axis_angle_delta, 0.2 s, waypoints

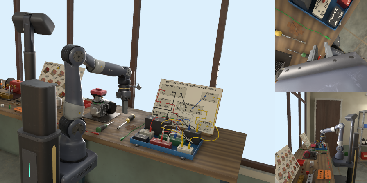R 336 -156 153, -10 -13 -99, -70 -70 16, 25. Base. Camera -975 -823 674, 88 40 -26, 43 -90 7

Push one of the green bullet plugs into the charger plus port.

position: -3.9 -1.1 -0.1; rotation: 0.14 0.56 0.81 18.4
base: 0.0 0.0 0.0
